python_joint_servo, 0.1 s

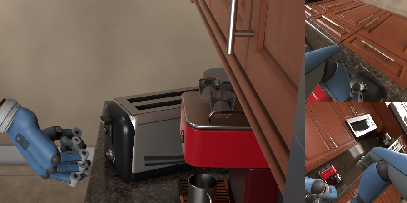R joints 133 52 -1 135 -61 63 37, 582 -239 203, 41 85 -32, 90 -33 30, 154, tips 26 -17 196, 37 167 199, 7 168 200, -22 168 194. L joints 112 -13 17 77 81 56 -154, 831 246 64, 22 94 -26, -77 33 55, 12, tips 29 -48 176, 31 -103 179, 11 -69 118, -19 -65 106. Torso joints 337. Camera 1788 -504 702, -64 67 -37, 72 70 2
right.servo_j([2.318, 0.904, -0.026, 2.357, -1.067, 1.104, 0.654])
right.gripper.move(0.154)
right.move_thumb(0.026, -0.017, 0.196)
right.move_index(0.037, 0.167, 0.199)
right.move_middle(0.007, 0.168, 0.200)
right.move_ring(-0.022, 0.168, 0.194)
left.servo_j([1.961, -0.221, 0.305, 1.338, 1.412, 0.975, -2.688])
left.gripper.move(0.012)
left.move_thumb(0.029, -0.048, 0.176)
left.move_index(0.031, -0.103, 0.179)
left.move_middle(0.011, -0.069, 0.118)
left.move_ring(-0.019, -0.065, 0.106)
torso.move(0.337)

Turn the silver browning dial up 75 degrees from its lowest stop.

right.servo_j([2.316, 0.902, -0.024, 2.357, -1.064, 1.105, 0.652])
left.servo_j([1.976, -0.231, 0.387, 1.353, 1.404, 1.065, -2.679])
left.move_index(0.031, -0.102, 0.179)
left.move_middle(0.011, -0.070, 0.120)
